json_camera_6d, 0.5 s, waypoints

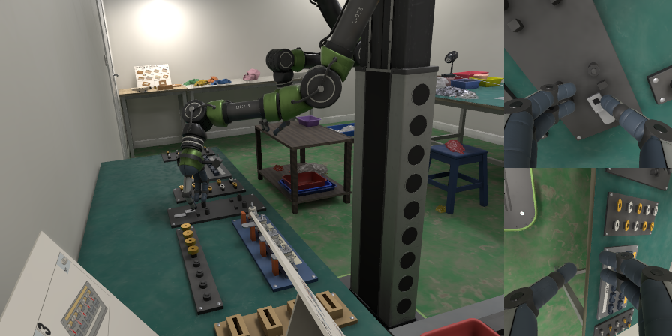R 68 -137 1321, -37 93 8, -81 -28 -52, 26, tips 0 -22 145, 12 21 147, -12 21 147. L -156 91 1061, 6 94 34, -28 34 -90, 28, tips 0 23 145, 12 -22 146, -12 -22 147. Base. Camera 450, -6 -95 -31
{"right": {"position": [0.068, -0.137, 1.321], "rotation": [0.458, 0.253, -0.852, -0.808, -0.281, -0.518], "gripper": 0.026, "thumb": [0.000, -0.022, 0.145], "index": [0.012, 0.021, 0.147], "middle": [-0.012, 0.021, 0.147]}, "left": {"position": [-0.156, 0.091, 1.061], "rotation": [0.957, 0.042, -0.287, -0.284, 0.344, -0.895], "gripper": 0.028, "thumb": [0.000, 0.023, 0.145], "index": [0.012, -0.022, 0.146], "middle": [-0.012, -0.022, 0.147]}, "base": [0.000, 0.000, 0.000]}

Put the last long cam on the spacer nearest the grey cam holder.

{"right": {"position": [0.068, -0.137, 1.321], "rotation": [0.458, 0.253, -0.852, -0.808, -0.281, -0.518], "gripper": 0.025, "thumb": [0.000, -0.022, 0.145], "index": [0.012, 0.020, 0.147], "middle": [-0.012, 0.021, 0.147]}, "left": {"position": [-0.175, 0.093, 1.051], "rotation": [0.944, -0.156, 0.290, 0.326, 0.319, -0.890], "gripper": 0.028, "thumb": [0.000, 0.023, 0.145], "index": [0.012, -0.022, 0.146], "middle": [-0.012, -0.023, 0.147]}, "base": [0.000, 0.000, 0.000]}
